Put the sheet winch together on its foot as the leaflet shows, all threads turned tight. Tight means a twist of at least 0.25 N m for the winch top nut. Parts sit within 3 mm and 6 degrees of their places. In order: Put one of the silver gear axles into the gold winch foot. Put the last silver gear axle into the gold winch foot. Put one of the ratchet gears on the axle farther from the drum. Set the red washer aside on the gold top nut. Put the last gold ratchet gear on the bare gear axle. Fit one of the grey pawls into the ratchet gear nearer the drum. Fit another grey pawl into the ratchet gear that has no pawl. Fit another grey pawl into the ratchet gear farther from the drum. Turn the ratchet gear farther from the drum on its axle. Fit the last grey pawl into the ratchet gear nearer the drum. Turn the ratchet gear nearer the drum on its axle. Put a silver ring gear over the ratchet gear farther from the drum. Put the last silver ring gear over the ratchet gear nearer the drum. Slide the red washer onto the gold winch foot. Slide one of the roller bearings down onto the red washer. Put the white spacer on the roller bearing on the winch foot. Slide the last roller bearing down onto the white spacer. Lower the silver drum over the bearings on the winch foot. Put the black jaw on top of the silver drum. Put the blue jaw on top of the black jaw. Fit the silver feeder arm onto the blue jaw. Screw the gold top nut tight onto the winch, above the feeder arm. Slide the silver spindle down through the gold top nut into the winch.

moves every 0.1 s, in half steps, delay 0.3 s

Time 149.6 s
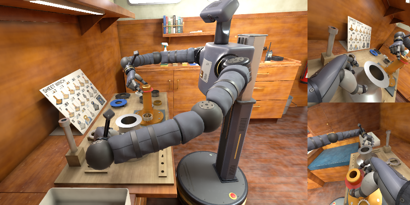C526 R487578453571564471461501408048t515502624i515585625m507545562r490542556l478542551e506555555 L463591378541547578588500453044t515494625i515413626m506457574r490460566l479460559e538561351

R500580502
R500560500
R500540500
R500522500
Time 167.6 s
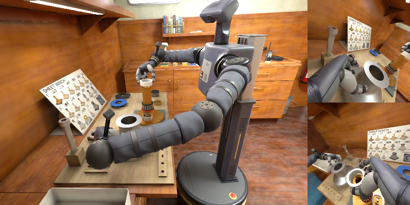C526 R489564454509562422401500488040t515509624i515583626m507545562r490543556l478542551e515554574 L463591378541547578588500453044t515494625i515413626m506457574r490460566l479460559e538562351

R500502502
R499506504500500498500
R499508504
R500506502
R500506500
R500508500
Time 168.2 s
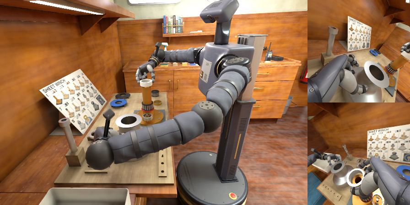C526 R489565455510562422401501488040t515509624i515583626m507545562r490543556l478542551e515554574 L463591378541547578588500453044t515494625i515413626m506457574r490460566l479460559e538562351

R500512500
R502516500
R502522500
R500530500
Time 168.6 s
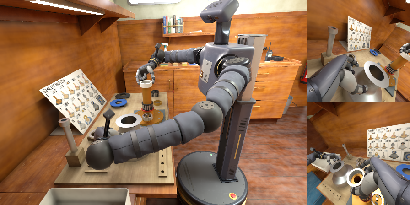C526 R489567455510562422401501488040t515509624i515583626m507545562r490543556l478542551e516555574 L463591378541547578588500453044t515494625i515413626m506457574r490460566l479460559e538562351

R500540500
R500552500
R500564502e512534504
R500572502e514536504
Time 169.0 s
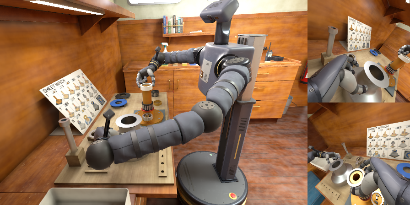C526 R489572455510562422401501488040t515509624i515583626m507545562r490543556l478542551e516560575 L463591378541547578588500453044t515494625i515413626m506457574r490460566l479460559e538562351

R502560500
R502542500
R500524500
R500512500
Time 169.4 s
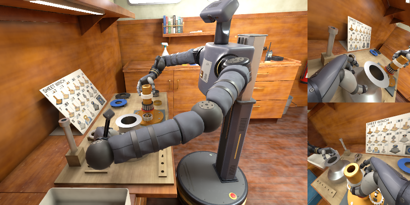C526 R489586455510562422401501488040t515509624i515583626m507545562r490543556l478542551e519567575 L463591378541547578588500453044t515494625i515413626m506457574r490460566l479460559e538561351

R500504500
hold
hold
Rt500510499i500490499
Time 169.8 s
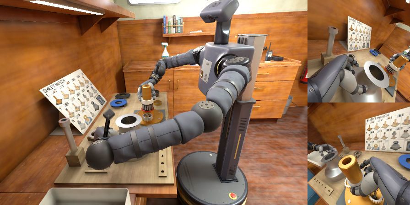C526 R489591455510562422401501488040t515509624i515583626m507545562r490543556l478542551e520570575 L463591378541547578588500453044t515494625i515413626m506457574r490460566l479460559e538561351

R500496500t500503500i500497500
Rt500499500i500501500
R500494502500498500500t500498500i500502500
R499486508500490502500t500497500i500503500
R497478520499482504500t500496500i500504500
